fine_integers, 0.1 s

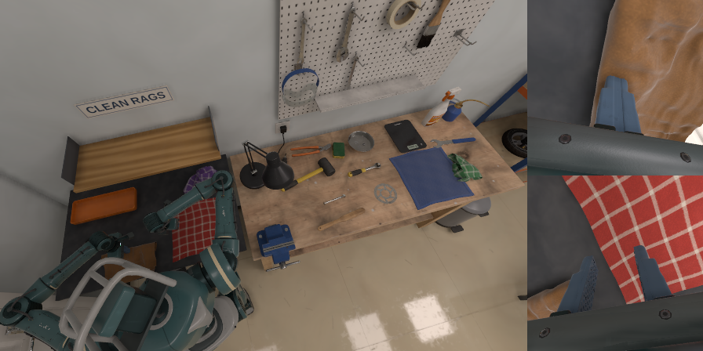R 376 -96 131, 25 -7 -97, -55 -83 -8, 40. L 424 152 40, 0 1 -100, -94 33 0, 0. Base. Camera -163 -303 1218, 41 -23 -88, -55 -83 -4
37589,-9579,13089,-29782,9100,-4063,4002,42433,15199,4015,-18075,25607,34,0,0,0,0

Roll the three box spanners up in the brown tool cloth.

37625,-9572,13075,-29785,9100,-4054,4003,42853,15157,3815,-18216,25569,147,10,-10,0,-1
